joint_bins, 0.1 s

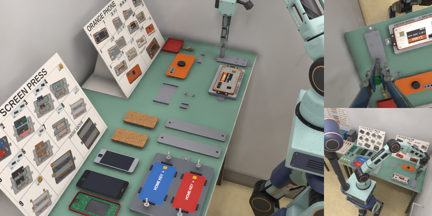R joints 39 48 -18 77 16 57 -60, 415 -456 99, 0 0 -100, 0 100 0, 11. Torso joints 399. Base. Camera 178 984 933, 25 -72 -64, -94 -34 2

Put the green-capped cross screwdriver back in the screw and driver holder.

128 128 128 128 128 128 128 0 128 128 128 128
